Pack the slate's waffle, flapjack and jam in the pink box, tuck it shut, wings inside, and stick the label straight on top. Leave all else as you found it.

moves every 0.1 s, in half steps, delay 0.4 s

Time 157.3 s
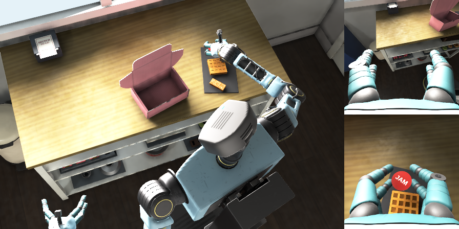C566 R568882511479570568595500530032t519476631i519524631m481526632r481474632e636840422 L428845316487552585599504513112t519566631i519434631m481434631r481566631e504848263

R479464408498450501500m500493498
R476464405498448501500r500507498
R471466409498448501500
R463472413498448501500
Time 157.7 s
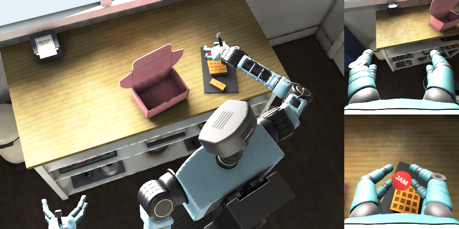C566 R566878503469570564590500544032t519476631i519524631m481526631r481474632e642837420 L428845316487552585599504513112t519566631i519434631m481434631r481566631e504848263

R455476420498448501500r500507498
R447480426500448500500m500493498
R436484432500448500500m500492498r500508498
R423490439500448500500
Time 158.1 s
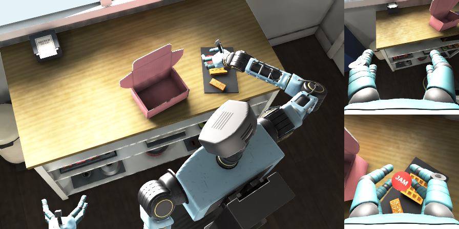C566 R562873488453571553575500567032t519476631i519524631m481526631r481474631e651827419 L428845316487552585599504513112t519566631i519434631m481434631r481566631e504849263

R416494444498448501500
R412496449499448502500
R410496450499448502500
R408498450501448502500m500491499
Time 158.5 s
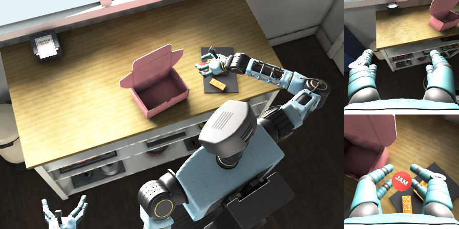C566 R553870476441571538553499584032t519476631i519524631m481526631r481475631e653823419 L428845316487552585599504513112t519566631i519434631m481434631r481566631e504849263

R408498450500448500500r500509499
R408498450500448500500
R408498450500448500500m500491498
R408498450501450502500
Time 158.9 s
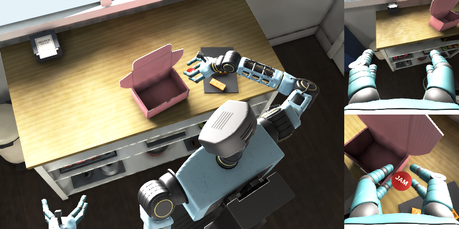C566 R539870468432571520528500596032t519476631i519524631m481526631r481475631e646830422 L428845316487552585599504513112t519566631i519434631m481434631r481566631e504849263

R408498450501450502500r500510498
R410498450500450500500m500490497
R408498450500448500500r500510497
R408498450500450500500
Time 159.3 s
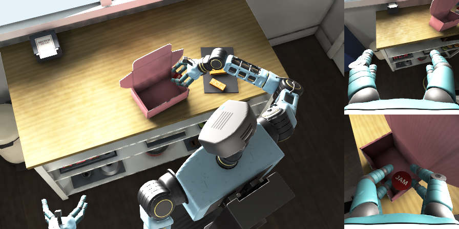C566 R524870460430571500500500600032t519476631i519524631m481525632r481475632e633837427 L428845316487552585599504513112t519566631i519434631m481434631r481566631e504849263

R413508453501452502500
R420526457501456502500m500490497
R438550468501466502500r500510497
R463572480
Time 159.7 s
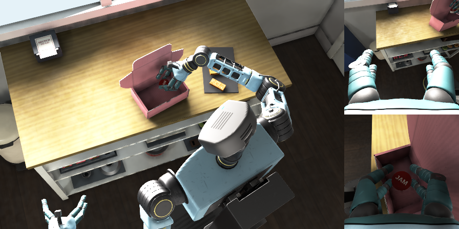C566 R509870452432571480472500596032t519476631i519524631m481525631r481475632e617840430 L428845316487552585599504513112t519566631i519434631m481434631r481566631e504849263

R483586493r500511497
R497592497502498499500e478514484
R500584500e483512484
R502570501m500489497
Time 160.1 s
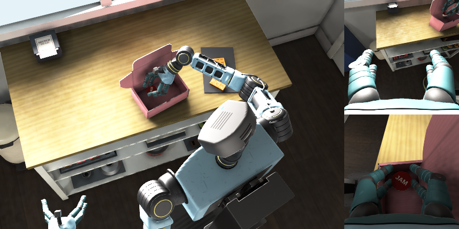C566 R496875446438570465451500587032t519476631i519524631m481525631r481475631e600840431 L428845316487552585599504513112t519566631i519434631m481434631r481566631e504849263

R502550501
R502534501
R502520501
R504510499
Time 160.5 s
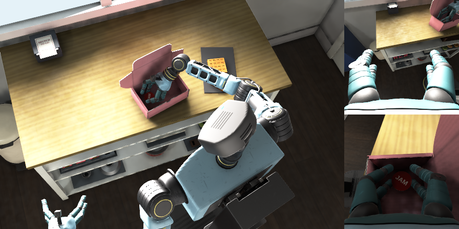C566 R495889445439571464449500586032t519476631i519524631m481525631r481475631e595843428 L428845316487552585599504513112t519566631i519434631m481434631r481566631e504848263

Rr500512497
hold
Rm500488497
hold
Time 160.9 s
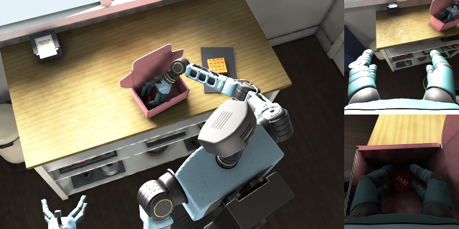C566 R495895445439571464449500586032t519476631i519524631m481525631r481475631e594844426 L428845316487552585599504513112t519566631i519434631m481434631r481566631e504848263

Rt500494500i500506500m500494498r500506498
Rt500482500i500518500m500508499r500493499
Rt500473500i500527500m500522500r500478500
Rm500526500r500474500
Rr500479500
hold
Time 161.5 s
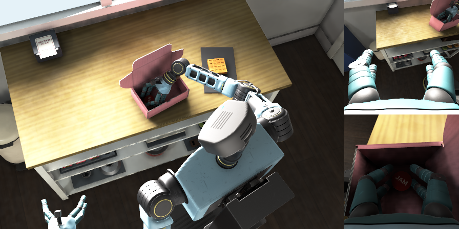C566 R495895445439571464449500586034t519475631i519525631m481525631r481475631e594844426 L428845316487552585599504513112t519566631i519434631m481434631r481566631e504848263

hold
hold
R502498499
R502488499
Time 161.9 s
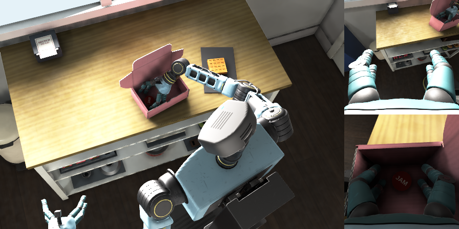C566 R495895445439571464449500586085t519449632i519550632m481548631r481452631e594844426 L428845316487552585599504513112t519566631i519434631m481434631r481566631e504848263

R502476499
R502450499
R502428499
R502408499
R504398501
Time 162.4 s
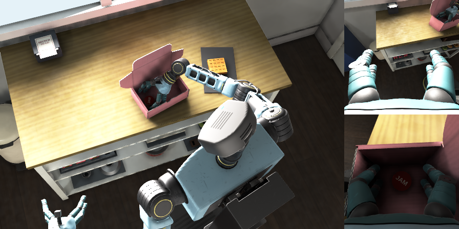C566 R495895445439571464449500586087t519448631i519552631m481552631r481448631e594844426 L428845316487552585599504513112t519566631i519434631m481434631r481566631e504848263

R514394504500498500500
R529396508500494500500
R564414518501488498500
R598438527503482495500
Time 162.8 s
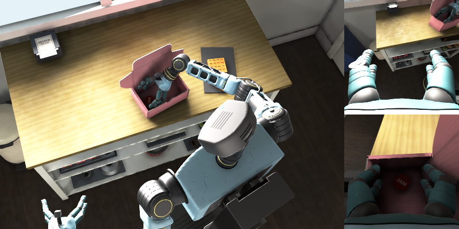C566 R495885445439571464449500586088t519448631i519552631m481552631r481448631e596842428 L428845316487552585599504513112t519566631i519434631m481434631r481566631e504848263

R626458537505478494500e577472521
R637468540505476494500e582470517
R642476541505476494500
R642484541505476494500
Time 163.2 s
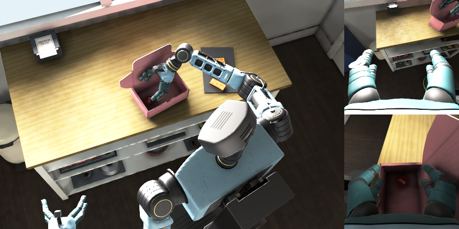C566 R499869446440571464447499585088t519448631i519552631m481552631r481448631e600838432 L428845316487552585599504513112t519566631i519434631m481434631r481566631e504848263

R642500541504474493500
R642514541506474492500
R640532542506474492500
R635546541507474494500
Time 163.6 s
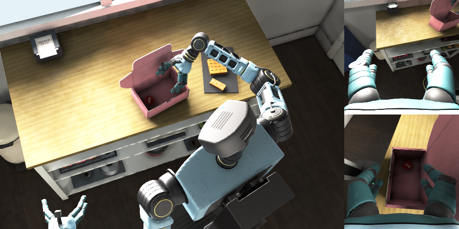C566 R519863452447574459438498579088t519448631i519552631m481552631r481448631e612834435 L428845316487552585599504513112t519566631i519434631m481434631r481566631e504849263

R632558538504476493500
R630564536504476493500
R625566536506476492500
R617562534507478494500
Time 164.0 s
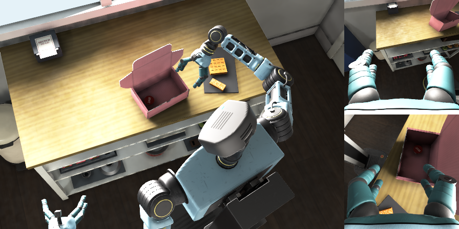C566 R541864459455577455428498570088t519448631i519552631m481552631r481448631e623830434 L428845316487552585599504513112t519566631i519434631m481434631r481566631e504849263

R595552526505482494500
R570538519503486497500
R543522510
R522510504501496498500
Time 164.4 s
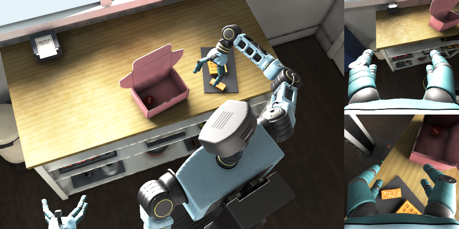C566 R561874465463580452420499560088t519448631i519552631m481552631r481448631e630829432 L428845316487552585599504513112t519566631i519434631m481434631r481566631e504849263

hold
hold
hold
R499506498i500499500m500498500r500502500
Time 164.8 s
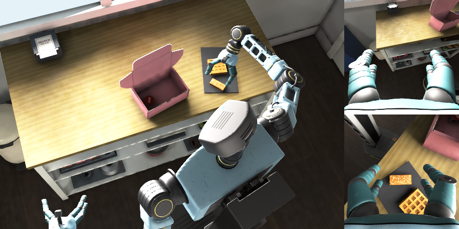C566 R574881469469581451415499553088t519448631i519552631m481552631r481448631e632829432 L428845316487552585599504513112t519566631i519434631m481434631r481566631e504849263

R499514496i500500499m500499500r500501500
R498530492
R497544489
R497550489
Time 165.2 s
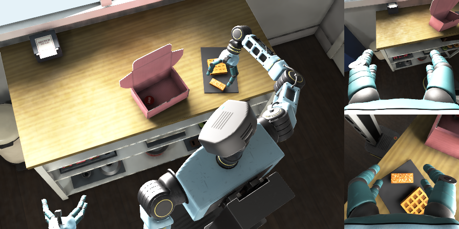C566 R575881469470582451415500552088t519448631i519552631m481552631r481448631e632828432 L428845316487552585599504513112t519566631i519434631m481434631r481566631e504849263

R495550489
R495544491
R498538492
R498528494i500500501
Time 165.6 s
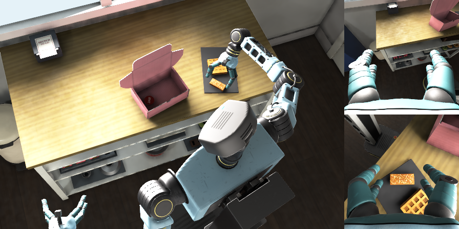C566 R574886468470582451415500552087t519448631i519552631m481551631r481449631e632830431 L428845316487552585599504513112t519566631i519434631m481434631r481566631e504849263

R499518496
R501510498
R501504498
hold
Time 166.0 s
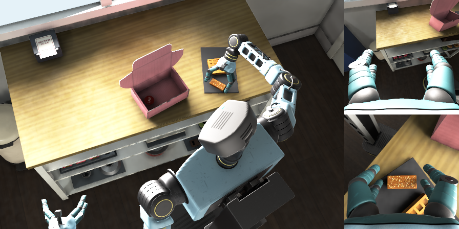C566 R574893467470582451415500552088t519448631i519552630m481551631r481449631e630833430 L428845316487552585599504513112t519566631i519434631m481434631r481566631e504849263

hold
Rt500511500i500489500m500488500r500512500
hold
Rt500511499i500489499m500494500
Rt500504499i500496499m500494500r500505500
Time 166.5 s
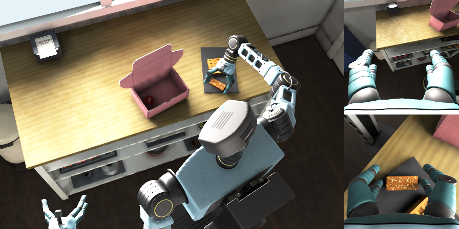C566 R573895466470582451415500552088t519448631i519552631m481551631r481449631e630833430 L428845316487552585599504513112t519566631i519434631m481434631r481566631e504849263

Rt500500499i500499500m500497500r500503500
Rt500501500i500496500m500492500r500507500
R500498500
R500494500t500504500i500494500m500490500r500509500
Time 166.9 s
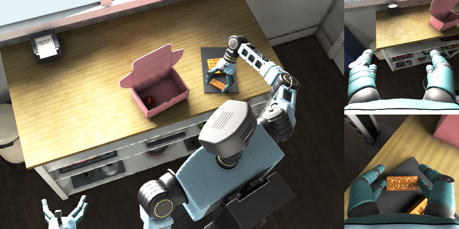C566 R573895466470582451415500552065t519459631i519541631m481544631r481457631e630833430 L428845316487552585599504513112t519566631i519434631m481434631r481566631e504849263

R499482498t500500501i500501500m500496500r500503500e507488504
R501468496r500504500
R498454492t500499500m500496500
R493442485m500495500r500505500
R492444481m500494500r500506500
R492452481500498500500
R496468487m500493500r500507500
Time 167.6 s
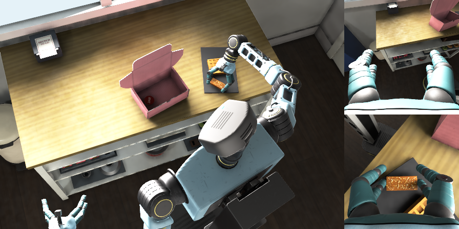C566 R573893467470582451415500552061t519461631i519538631m481542631r481457631e631832431 L428845316487552585599504513112t519566631i519434631m481434631r481566631e504849263

Rm500492500r500508500
hold
Rm500491500r500509500
hold
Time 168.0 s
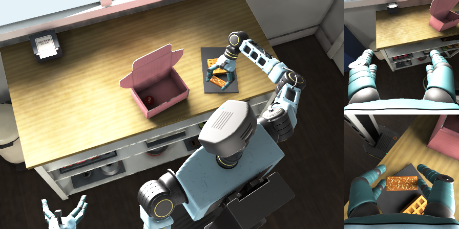C566 R572885464470582451415500552062t519461631i519539631m481542631r481458631e634829430 L428845316487552585599504513112t519566631i519434631m481434631r481566631e504849263

Rm500491500r500510500
R499498498m500490500
R489490497500502500500r500510500
R475480493500506500500m500489500r500511500
R448464486500512500500m500489500
R423446481500516500500m500488500r500512500
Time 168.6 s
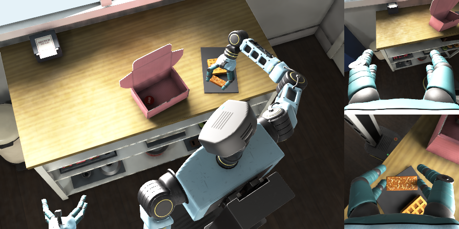C566 R572883464471582451414500552062t519461631i519539631m481542631r481458631e634829430 L428845316487552585599504513112t519566631i519434631m481434631r481566631e504849263

R401432477501520502500
R390424474501522502500r500512499
R383428472501524502500m500487499r500513499
R376434470500526500500
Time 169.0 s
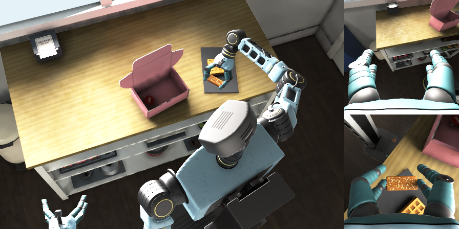C566 R567879463469582452416500555062t519461631i519539631m481542631r481458631e634829431 L428845316487552585599504513112t519566631i519434631m481434631r481566631e504849263

R369450468501526502500r500513499
R365468467501526502500m500486499r500514499
R362492466501526502500
R363512468499526502500r500514498e418516504
